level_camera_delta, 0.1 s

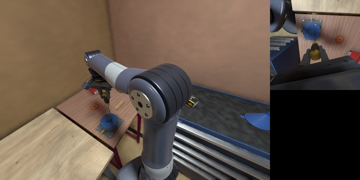R -172 381 399, 0 100 1, -98 0 19, 31. Base. Camera 612, 0 64 77, 100 0 0

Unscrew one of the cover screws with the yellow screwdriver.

R500503499500476500491
